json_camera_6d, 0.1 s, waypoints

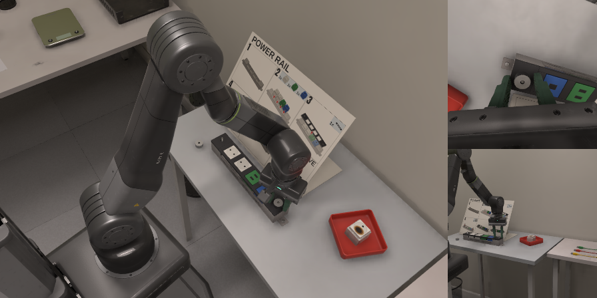R 146 143 1078, -1 60 80, -83 -44 33, 36. Camera 1005, 0 -61 -80
{"arm": {"position": [0.146, 0.143, 1.078], "rotation": [-0.555, 0.661, -0.505, -0.832, -0.445, 0.332], "gripper": 0.036}}

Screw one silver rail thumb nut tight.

{"arm": {"position": [0.146, 0.143, 1.078], "rotation": [-0.125, 0.789, -0.601, -0.992, -0.104, 0.071], "gripper": 0.036}}
